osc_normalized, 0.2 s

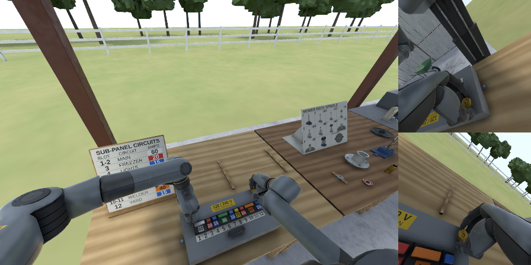R 402 -388 75, 0 -1 -100, 97 -26 0, 29, tips 16 24 124, 26 69 124, 6 69 125, -13 41 59. L 398 -58 76, 1 0 -100, 97 26 1, 29, tips 18 -24 124, 26 -69 124, 6 -70 125, -13 -41 59. Base. Camera 132 -27 707, 76 -24 -61, -30 -95 0

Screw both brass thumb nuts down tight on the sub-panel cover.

[-0.002, -0.001, -0.002, 0.004, -0.001, 0.543, 0.34, 0.006, 0.008, 0.000, 0.000, 0.000, 0.000, 0.000, 0.000, 0.000, 0.000, -0.002, 0.015, -0.005, 0.000, 0.001, -0.005, 0.014, 0.574, 0.34, -0.007, 0.001, 0.000, -0.005, 0.011, 0.000, 0.000, 0.000, 0.000, 0.001, 0.006, 0.019, 0.000, 0.000, 0.000]
